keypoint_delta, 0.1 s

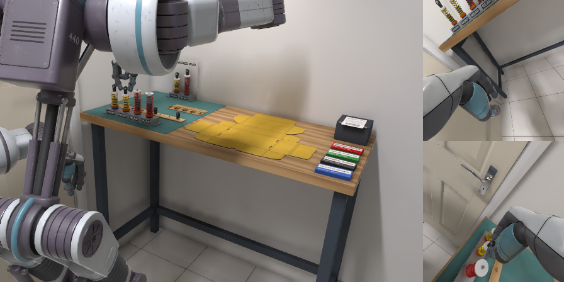R -325 353 1451, 1 100 0, -93 1 37, 11, tips 22 36 153, 23 80 155, 9 55 93. L -442 644 1131, 0 100 0, -19 0 -98, 20, tips 22 -38 153, 30 -78 154, 6 -78 154. Base. Camera 1333, 2 36 93, 100 -6 0

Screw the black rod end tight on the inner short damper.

R499500500497500507502500490t500499500i500500500m500500500 L500500500500500495502500504t500500500i500499500m500500500 B500500500
